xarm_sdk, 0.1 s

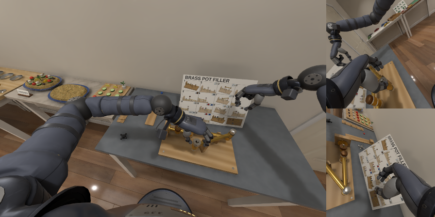R 540 -301 242, 0 0 -100, 70 71 0, 22, tips 15 29 124, 23 66 126, 7 65 125, -10 40 66, -22 39 60. L 349 -94 190, -8 -29 -95, 5 96 -29, 41, tips 15 -19 124, 24 -75 125, 7 -75 126, -10 -40 66, -22 -39 59. Base. Camera 129 13 610, 67 11 -73, 16 -99 0
right.set_servo_cartesian([540.0, -300.5, 242.4, -180.0, 0.0, 135.2])
right.set_gripper_position(194)
right.move_thumb(15.0, 28.5, 124.2)
right.move_index(23.4, 65.5, 125.6)
right.move_middle(6.6, 65.3, 125.2)
right.move_ring(-9.7, 40.0, 65.8)
right.move_little(-21.7, 39.1, 59.6)
left.set_servo_cartesian([349.4, -93.9, 190.4, -163.0, -3.4, 175.7])
left.set_gripper_position(367)
left.move_thumb(15.2, -18.7, 124.3)
left.move_index(23.7, -75.3, 125.1)
left.move_middle(6.6, -74.9, 125.5)
left.move_ring(-9.8, -40.1, 65.9)
left.move_little(-21.6, -39.0, 59.3)
base.move(0.0, 0.0, 0.0)

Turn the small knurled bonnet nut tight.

right.set_servo_cartesian([540.1, -300.6, 242.4, -180.0, 0.0, 135.2])
right.move_thumb(14.9, 28.1, 124.2)
right.move_index(23.4, 65.8, 125.6)
right.move_middle(6.8, 65.7, 125.5)
right.move_ring(-9.7, 39.9, 65.8)
right.move_little(-21.5, 39.2, 59.6)
left.set_servo_cartesian([346.1, -93.2, 190.5, -160.7, -4.9, 178.5])
left.set_gripper_position(365)
left.move_thumb(15.3, -18.8, 124.2)
left.move_index(22.9, -74.6, 124.2)
left.move_middle(6.5, -75.6, 124.7)
left.move_ring(-9.9, -40.0, 65.9)
left.move_little(-21.4, -39.0, 59.1)
base.move(0.2, 0.0, 0.0)
